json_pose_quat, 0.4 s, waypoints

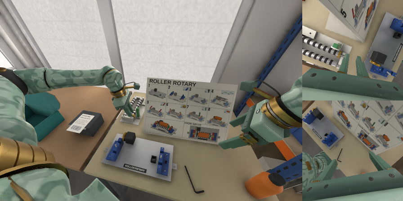R 447 -58 223, 9 35 -93, 98 -21 1, 98. L 427 350 114, 14 -23 -96, -88 -48 -1, 22. Base. Head 32 39. Camera 147 46 513, 66 42 -63, 53 -85 0
{"right": {"position": [0.447, -0.058, 0.223], "rotation": [0.112, -0.763, -0.620, -0.148], "gripper": 0.098}, "left": {"position": [0.427, 0.350, 0.114], "rotation": [0.065, 0.852, -0.506, 0.119], "gripper": 0.022}, "base": [0.000, 0.000, 0.000], "head": [0.562, 0.676]}

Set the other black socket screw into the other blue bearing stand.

{"left": {"position": [0.560, 0.418, 0.111], "rotation": [0.070, 0.892, -0.413, 0.168]}}
